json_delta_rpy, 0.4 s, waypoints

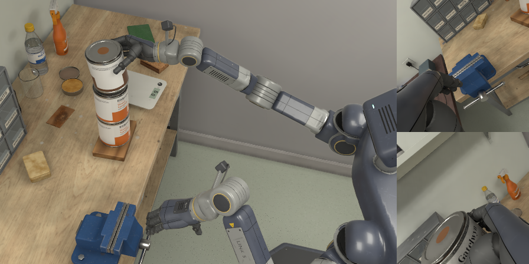R 836 -133 364, 72 64 -25, 66 -75 0, 96, tips 14 -13 122, 19 103 125, 3 99 126, -14 98 122, -27 99 105. L 537 252 197, 0 0 -100, -100 0 0, 96, tips 15 12 123, 21 -106 124, 4 -106 125, -13 -107 122, -28 -104 102. Camera 450 780 1169, 7 -66 -75, -98 -20 8

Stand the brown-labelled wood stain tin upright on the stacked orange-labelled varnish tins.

{"right": {"position": {"x": -3.7, "y": -3.5, "z": -5.9}, "rotation": {"roll": 3.0, "pitch": -4.5, "yaw": 0.1}, "grip": 0.88, "thumb": {"thumb_x": 5.7, "thumb_y": 33.0, "thumb_z": 4.0}, "index": {"index_x": 0.6, "index_y": -13.1, "index_z": 3.1}, "middle": {"middle_x": 1.1, "middle_y": -9.3, "middle_z": -0.1}, "ring": {"ring_x": 0.6, "ring_y": -6.8, "ring_z": 0.9}, "little": {"little_x": 0.2, "little_y": 0.1, "little_z": 0.5}}, "left": {"position": {"x": -0.7, "y": -0.1, "z": 0.4}, "rotation": {"roll": 0.0, "pitch": -0.1, "yaw": 0.0}}}
